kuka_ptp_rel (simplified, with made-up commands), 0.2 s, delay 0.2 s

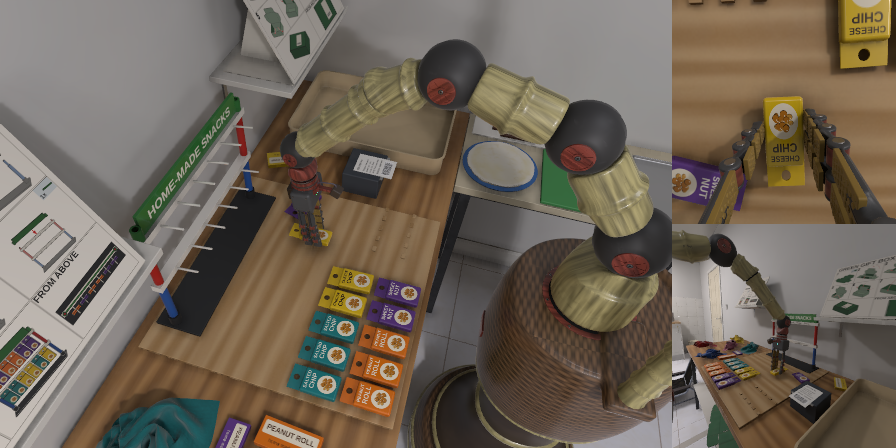R joints 12 42 28 70 -2 49 -9, 660 -136 831, -14 0 -99, 2 100 0, 45. Torso joints 256. Base. Camera 401 652 1832, 16 -63 -76, -96 -28 2

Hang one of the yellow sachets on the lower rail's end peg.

PTP_REL {A1 0.62, A2 -5.09, A3 2.93, A4 4.35, A5 1.25, A6 -10.97, A7 -0.45}
GRIP(44.6)
